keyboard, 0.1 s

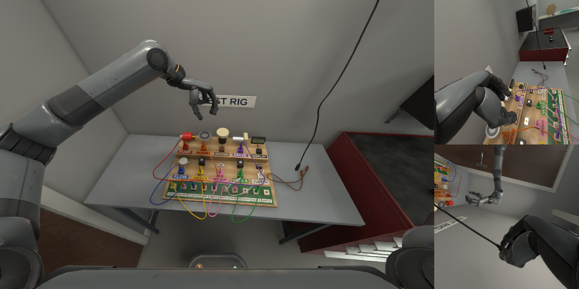R 352 -1 443, -34 41 85, -94 -16 -30, 7, tips 17 34 123, 24 57 124, 6 58 125, -14 43 56. L -37 310 421, 19 94 -28, -81 -1 -59, 36, tips 17 -20 124, 26 -73 125, 6 -73 124, -13 -41 67. Base. Head 0 49. Camera 642, 0 75 66, 100 0 0

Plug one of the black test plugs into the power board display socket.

R> a1 r5 s1 x7 L> x1
